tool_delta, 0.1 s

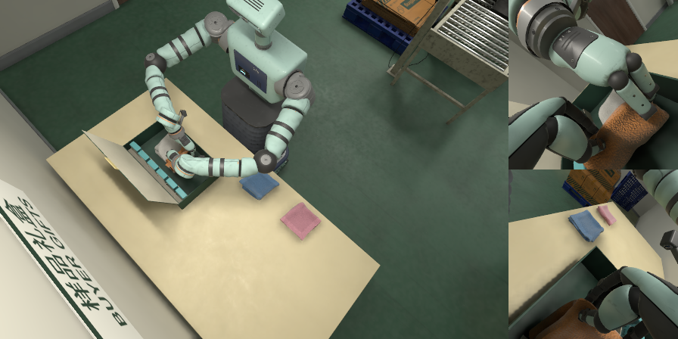R -201 1144 593, -11 99 10, 72 15 -68, 5, tips 13 30 104, 18 47 104, 3 48 104. L -253 1144 538, -11 99 10, 71 15 -69, 4, tips 12 -33 103, 14 -50 105, 3 -50 105. Base. Camera 1257, 7 91 41, 100 -7 0

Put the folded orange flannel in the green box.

R501512504497501500495t503526487i499485493m500493497 L500513505498501500496t504477489i503517492m501507497
